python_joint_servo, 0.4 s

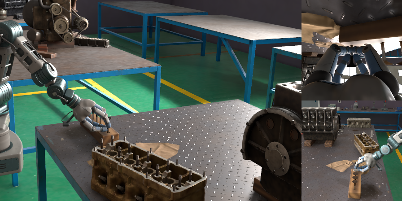R joints -74 113 9 137 -18 -11 -65, 515 -40 834, 73 -19 -66, 64 56 53, 11, tips 0 -12 157, 12 0 158, 0 18 157, -18 0 157. Torso joints 453. Camera -153 -1674 1501, 45 84 -30, 88 -47 4
arm.servo_j([-1.293, 1.976, 0.149, 2.386, -0.318, -0.187, -1.129])
arm.gripper.move(0.011)
arm.move_thumb(0.000, -0.012, 0.157)
arm.move_index(0.012, 0.000, 0.158)
arm.move_middle(0.000, 0.018, 0.157)
arm.move_ring(-0.018, 0.000, 0.157)
torso.move(0.453)

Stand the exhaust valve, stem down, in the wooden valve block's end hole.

arm.servo_j([-1.368, 2.085, 0.045, 2.446, -0.339, -0.137, -1.141])
arm.gripper.move(0.043)
arm.move_thumb(0.000, -0.027, 0.157)
arm.move_index(0.028, 0.000, 0.158)
arm.move_middle(0.000, 0.032, 0.157)
arm.move_ring(-0.032, 0.000, 0.157)
